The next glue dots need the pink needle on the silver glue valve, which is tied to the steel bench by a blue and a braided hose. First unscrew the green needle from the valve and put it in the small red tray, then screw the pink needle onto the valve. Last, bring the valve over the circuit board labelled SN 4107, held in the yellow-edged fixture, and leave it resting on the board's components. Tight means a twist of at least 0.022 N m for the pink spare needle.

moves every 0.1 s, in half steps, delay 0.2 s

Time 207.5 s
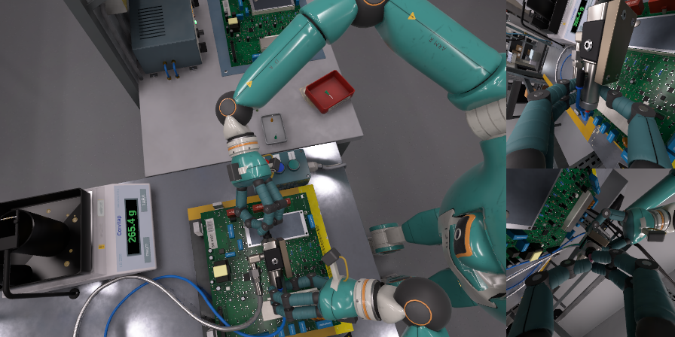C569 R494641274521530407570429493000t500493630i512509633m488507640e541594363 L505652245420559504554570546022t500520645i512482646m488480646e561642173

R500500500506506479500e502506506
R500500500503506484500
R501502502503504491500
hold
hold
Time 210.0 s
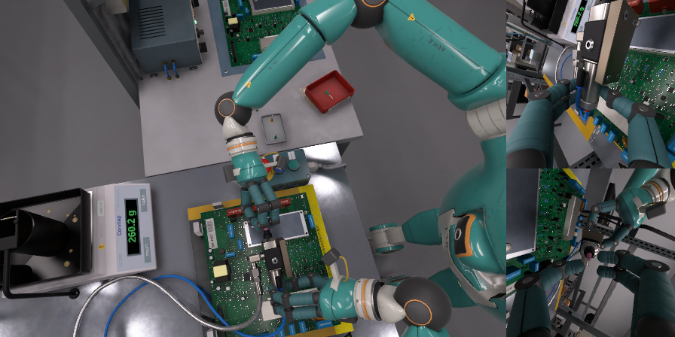C569 R494641274522530407541411481016t500482629i512516630m488516631e540594362 L505652245420559504554570546022t500521645i512482646m488480646e561642173

Rt500501500
hold
hold
R503504501t500505500i500495500m500495500
R505506503
R505504503i500495500m500495500
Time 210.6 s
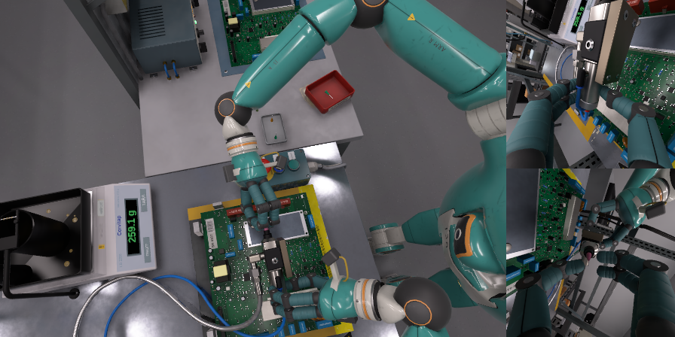C569 R494641274522530407541411481015t500483629i512516630m488516631e540594362 L505652245420559504554570546022t500521645i512482646m488480646e561642173

Rt500504500i500495500m500494500
R500500500i500495500m500495500
Rt500503500i500495500m500494500
Rt500504500i500495500
Rt500504500i500499500
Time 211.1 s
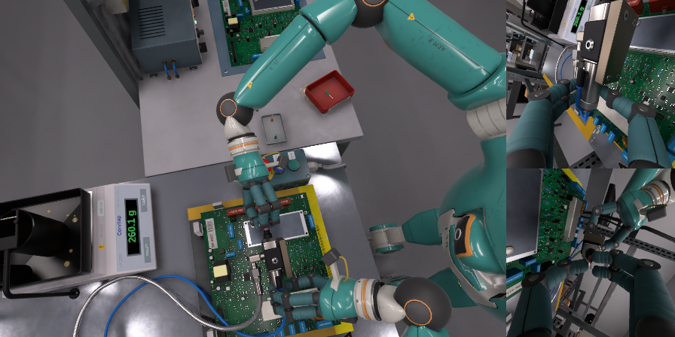C569 R495642275522530407541411481002t500489630i512509631m488508631e540594363 L505652245420559504554570546022t500521645i512482646m488480646e561642173

Rt500505496i500495497m500496497
Rt500510491i500490492m500492493
Rt500515487i500485489m500488491
Rt500510492i500491494m500493495
Rt500505498i500498501m500495499
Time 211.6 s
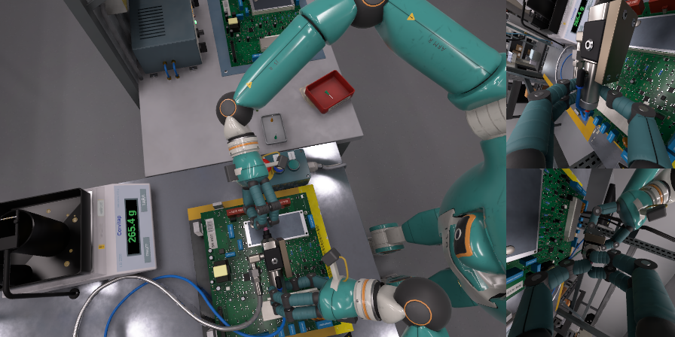C569 R494642275522530407541411481000t500492629i512507631m488503630e540594363 L505652245420559504554570546022t500521645i512482646m488480646e561642173

Rt500502500i500501503m500496500
hold
Rt500504498i500500501m500495498
Rt500504498
Rt500500499i500503501m500500499
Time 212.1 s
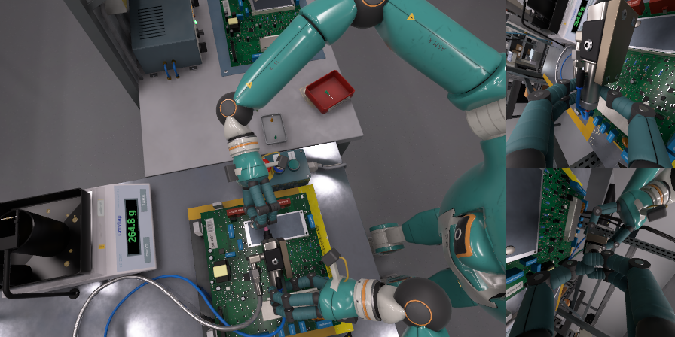C569 R494642275522530407541411481000t500496627i512499627m488501629e540594363 L505652245419559504554570547022t500520645i512482646m488480646e561642173

Rt500493501i500511503m500508501
Rt500488503i500514503m500513501
Ri500515503m500512502
Rt500493501i500513502m500508501
Ri500506501
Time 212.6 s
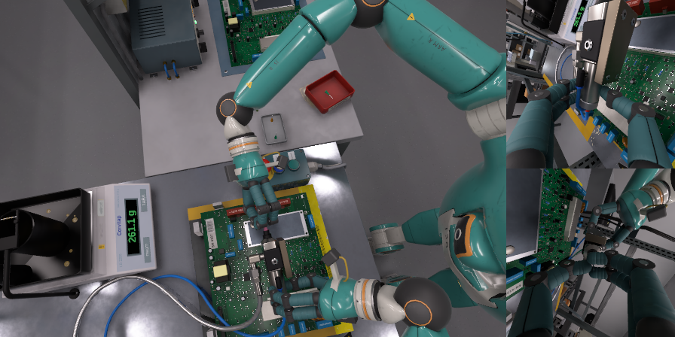C569 R494642275522530407541411481000t500491628i512506629m488507630e540594363 L505652245420559504554570547022t500520645i512482646m488480646e561642173

Rt500499500i500501500
hold
hold
Ri500499500
hold
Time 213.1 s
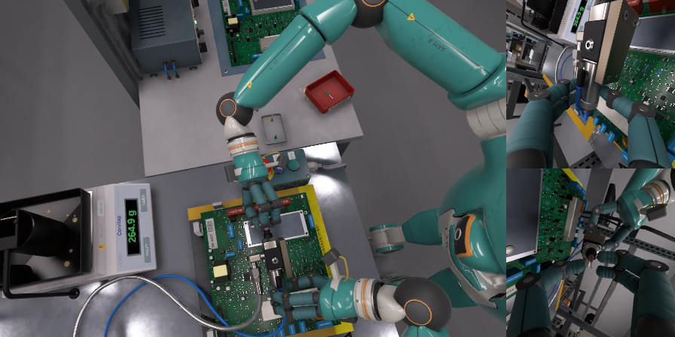C569 R494642275522530407541411481014t500484629i512516630m488515631e540594363 L505652245420559504554570546022t500521645i512482646m488480646e561642173

hold
hold
R502500499t500505500i500495500m500495500
R501500497
Rt500505500i500495500m500495500
